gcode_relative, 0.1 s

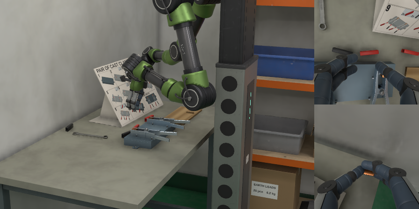R 620 -453 860, 59 23 -78, 40 -92 4, 4, tips 0 -12 144, 12 0 143, -12 18 147. L 325 50 928, 22 -14 -97, -5 -99 14, 32, tips 0 25 145, 12 -24 147, -12 -24 147. Base. Camera -585 1971 1549, 37 -89 -28, -92 -39 0

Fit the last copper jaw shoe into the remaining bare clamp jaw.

T1 G91 G1 X-9.5 Y-9.2 Z5.6 A0.0 B0.0 C0.0 S0.0
T2 G91 G1 X0.0 Y0.0 Z0.0 A0.0 B0.0 C0.0 S32.2
